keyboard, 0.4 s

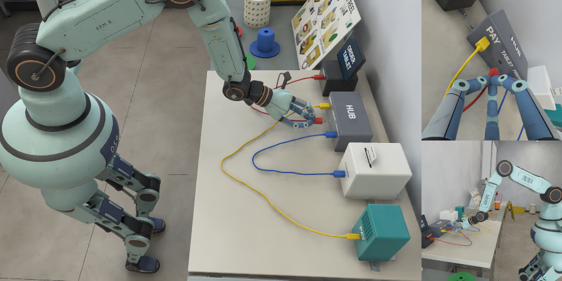R 258 761 692, 87 48 -13, 9 -41 -91, 2, tips 0 -10 146, 6 3 145, -8 6 147. Base. Camera 812, -4 78 63, 100 5 0

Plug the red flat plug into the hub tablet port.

> d9 r4 w2 i2 x2
